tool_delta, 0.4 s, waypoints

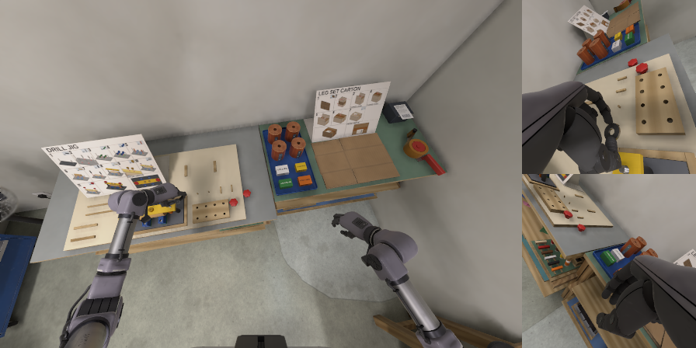R 320 740 90, 0 100 0, -57 0 82, 22, tips 15 29 124, 22 66 126, 5 65 125, -11 40 66, -27 38 60. L -383 785 219, 0 100 1, -76 0 -64, 11, tips 15 -27 108, 22 -61 110, 5 -44 65, -12 -42 58, -27 -39 53. Base. Head 0 66. Camera 928, 0 91 41, 100 0 0

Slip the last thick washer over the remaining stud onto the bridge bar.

R500500500500500500499t500501500i500501500m500500500r500500500l500500499 L491544495500501500489t501496499i500504499m500500501r500500501l500500501
